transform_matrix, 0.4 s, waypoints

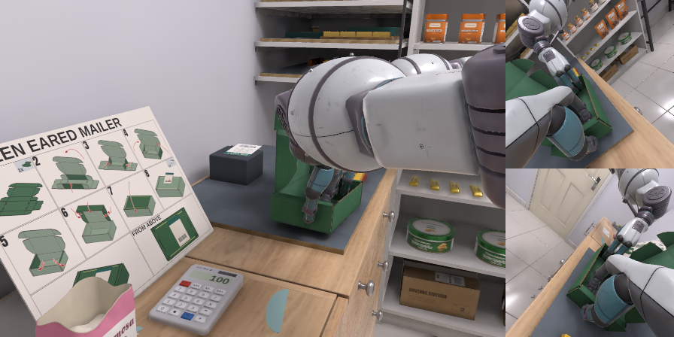R 678 -121 53, 15 0 -99, -2 100 0, 21, tips 21 38 153, 30 79 155, 6 79 154. L 691 84 66, 14 5 -99, 4 100 6, 16, tips 20 -39 152, 30 -75 153, 6 -77 153. Base. Camera 466 859 422, 40 -86 -31, -90 -43 1
right matrix: -0.988 -0.019 0.153 0.678 -0.019 1.000 0.000 -0.121 -0.153 -0.003 -0.988 0.053; gripper: 0.021; thumb: 0.021 0.038 0.153; index: 0.030 0.079 0.155; middle: 0.006 0.079 0.154
left matrix: -0.989 0.041 0.145 0.691 0.050 0.997 0.055 0.084 -0.142 0.062 -0.988 0.066; gripper: 0.016; thumb: 0.020 -0.039 0.152; index: 0.030 -0.075 0.153; middle: 0.006 -0.077 0.153
base: 0.000 0.000 0.000

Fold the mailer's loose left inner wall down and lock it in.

right matrix: -0.988 -0.019 0.153 0.678 -0.019 1.000 -0.001 -0.120 -0.153 -0.004 -0.988 0.053; gripper: 0.018; thumb: 0.022 0.040 0.153; middle: 0.006 0.079 0.155
left matrix: -0.988 0.062 0.143 0.691 0.048 0.994 -0.097 0.086 -0.149 -0.089 -0.985 0.100; thumb: 0.021 -0.040 0.151
